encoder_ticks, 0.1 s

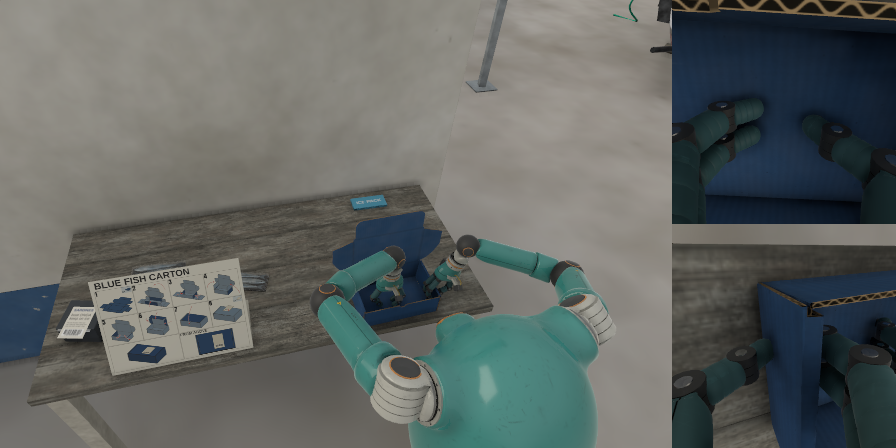R joints 49 52 -42 107 73 -79 -31, 437 -143 42, 4 35 -94, 9 93 35, 7, tips 0 -15 143, 12 9 146, -12 9 146. L joints 83 28 -78 80 76 -79 -26, 477 9 18, 1 -1 -100, 11 99 -1, 30, tips 0 23 144, 12 -23 145, -12 -26 146. Torso joints 471. Base. Camera -284 518 1236, 67 -28 -69, -37 -93 2
2606,2637,1567,3268,2882,1154,1696,7,0,-15,143,12,9,146,-12,9,146,2990,2361,1165,2963,2912,1152,1754,30,0,23,144,12,-23,145,-12,-26,146,471,0,0,2048

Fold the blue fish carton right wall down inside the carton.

2589,2645,1585,3266,2903,1175,1673,0,0,3,135,12,-6,140,-12,-6,140,2985,2360,1160,2958,2907,1157,1755,38,0,27,146,12,-27,147,-12,-27,146,470,0,0,2048
